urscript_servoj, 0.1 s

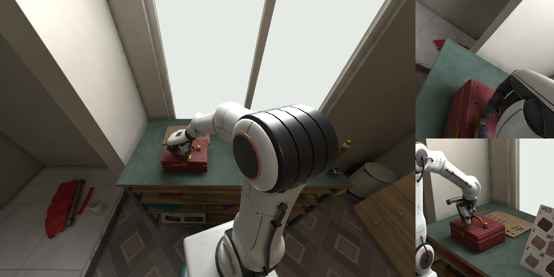R joints -2 3 123 39 39 -99, 558 125 106, 8 -4 -100, 61 79 2, 3, tips 25 49 154, 25 84 157, 10 63 92, -14 60 81, -31 58 74. Torso joints 496. Base. Camera 21 132 708, 70 -22 -67, -30 -95 0
servoj([-0.0399, 0.0525, 2.1528, 0.6875, 0.6877, -1.7299])
rq_move(249)
set_thumb([0.025, 0.049, 0.154])
set_index([0.025, 0.084, 0.157])
set_middle([0.010, 0.063, 0.092])
set_ring([-0.014, 0.060, 0.081])
set_little([-0.031, 0.058, 0.074])
set_torso([0.496])
set_base([0.000, 0.000, 0.0000])

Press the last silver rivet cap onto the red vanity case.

servoj([-0.0396, 0.0509, 2.1530, 0.6862, 0.6888, -1.7288])
rq_move(248)
set_index([0.026, 0.085, 0.157])
set_middle([0.009, 0.061, 0.103])
set_ring([-0.014, 0.058, 0.089])
set_little([-0.031, 0.057, 0.080])
set_base([0.000, 0.000, -0.0001])
